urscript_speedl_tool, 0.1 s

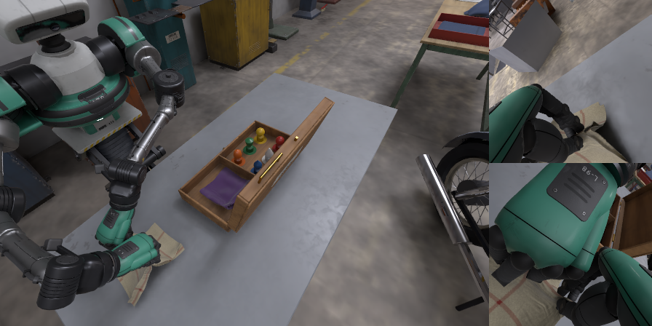R -279 583 193, -2 100 0, 54 1 84, 1, tips 18 35 124, 24 50 126, 6 51 124, -11 43 56, -22 42 51. L -353 582 242, 1 100 0, 52 0 85, 0, tips 15 -35 125, 25 -49 125, 9 -50 126, -10 -41 57, -22 -41 51. Base. Camera 681, -4 75 66, 100 5 0

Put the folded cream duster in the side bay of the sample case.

speedl(in_tool([-0.010, 0.019, -0.161, 0.00, -0.08, 0.00]), a=5) # right
rq_move(255) # right
set_thumb([0.000, 0.000, 0.000]) # right
set_index([0.000, 0.000, 0.000]) # right
set_middle([0.000, 0.000, 0.000]) # right
set_ring([0.000, 0.000, 0.000]) # right
set_little([0.000, 0.000, 0.000]) # right
speedl(in_tool([-0.001, 0.006, -0.175, 0.00, 0.00, 0.00]), a=5) # left
rq_move(255) # left
set_thumb([0.000, 0.000, 0.000]) # left
set_index([0.000, 0.000, 0.000]) # left
set_middle([0.000, 0.000, 0.000]) # left
set_ring([0.004, -0.017, -0.008]) # left
set_little([0.000, 0.000, 0.000]) # left
set_base([0.000, 0.000, 0.00])
